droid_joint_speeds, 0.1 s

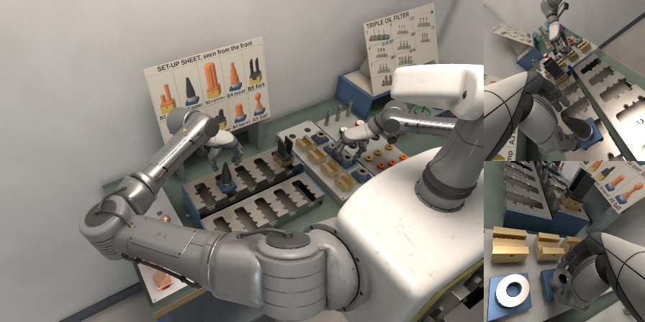R joints 9 70 -30 114 76 -45 -20, 516 -388 56, 0 0 -100, 64 77 0, 31, tips 15 28 134, 26 75 135, 6 74 135, -11 43 67. L joints 58 46 -56 105 90 -63 -29, 610 74 179, 0 0 -100, 0 100 0, 51, tips 13 -17 134, 26 -84 135, 7 -84 135, -11 -43 69. Torso joints 867. Base. Camera -81 415 975, 61 -35 -71, -50 -86 0

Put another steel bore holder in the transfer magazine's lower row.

[0.04, 0.31, 0.20, 0.31, 0.21, -0.12, 0.22, 0.85, 0.000, 0.000, 0.000, 0.000, 0.000, 0.000, 0.000, 0.000, 0.000, 0.000, 0.000, -0.018, 0.08, 0.17, 0.14, 0.18, 0.19, -0.16, 0.01, 0.51, 0.000, 0.000, 0.000, 0.000, 0.000, 0.000, 0.000, 0.000, 0.000, 0.000, 0.000, 0.000, 0.000, 0.000, 0.000, 0.00]
